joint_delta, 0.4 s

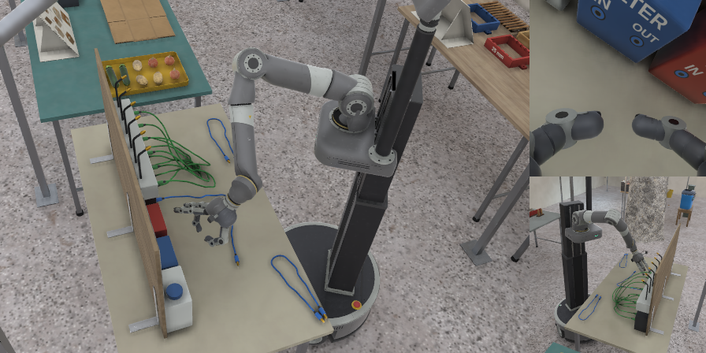R joints -7 70 43 115 58 -55 11, 503 394 903, 48 26 -83, 80 -52 30, 26, tips 0 -26 158, 30 125 157, 0 24 160, -30 124 157. Torso joints 944. Base. Camera 231 1498 2454, 5 -68 -73, -98 -17 9

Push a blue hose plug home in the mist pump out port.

R549472495546419654337501t500500500i500500500m500500500r500500501 T499 B500500500
